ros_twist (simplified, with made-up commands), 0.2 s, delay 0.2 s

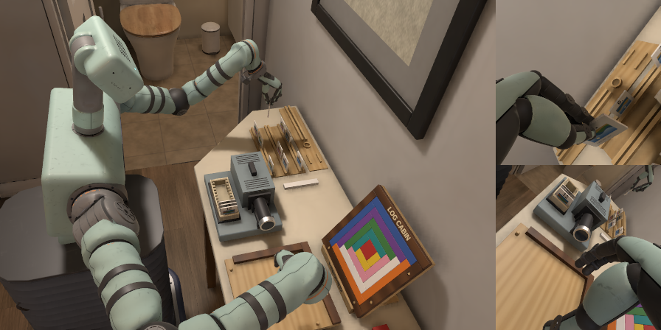R 443 -350 172, 0 0 -100, 18 98 0, 68, tips 13 -1 104, 18 80 105, 4 79 105. L 624 311 168, 0 -2 -100, -98 21 0, 0, tips 12 -32 105, 18 -42 106, 3 -46 105. Base. Camera 206 -782 1013, 22 67 -71, 96 -26 5

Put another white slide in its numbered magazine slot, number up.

right_twist: {linear: {x: 0.000, y: 0.000, z: 0.000}, angular: {x: 0.00, y: 0.00, z: 0.00}}
right_gripper: {position: 0.069}
right_thumb: {thumb_x: 0.000, thumb_y: 0.000, thumb_z: 0.000}
right_index: {index_x: 0.000, index_y: 0.000, index_z: 0.000}
right_middle: {middle_x: 0.000, middle_y: 0.000, middle_z: 0.000}
left_twist: {linear: {x: -0.089, y: -0.132, z: 0.032}, angular: {x: -0.05, y: -0.01, z: -0.70}}
left_gripper: {position: 0.001}
left_thumb: {thumb_x: 0.007, thumb_y: 0.000, thumb_z: 0.005}
left_index: {index_x: -0.002, index_y: 0.007, index_z: -0.002}
left_middle: {middle_x: 0.004, middle_y: 0.002, middle_z: -0.005}
cmd_vel: {linear: {x: 0.000, y: 0.000}, angular: {z: 0.00}}
